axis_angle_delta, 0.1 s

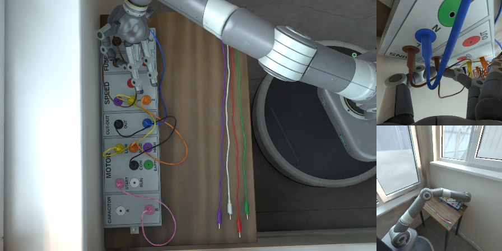R 669 -381 69, 59 37 -71, -39 91 15, 11, tips 0 -19 158, 30 121 161, 0 15 159, -30 117 164. Base. Camera 614 12 1373, -4 -11 -99, -90 43 -1

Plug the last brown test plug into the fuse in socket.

position: 0.0 0.1 0.0; rotation: 0.99 -0.05 0.17 0.2; gripper: 1.6; thumb: 0.0 -0.2 0.0; index: 0.0 0.4 -0.3; middle: 0.0 0.4 0.0; ring: 0.0 0.7 -0.5
base: 0.0 0.0 0.0
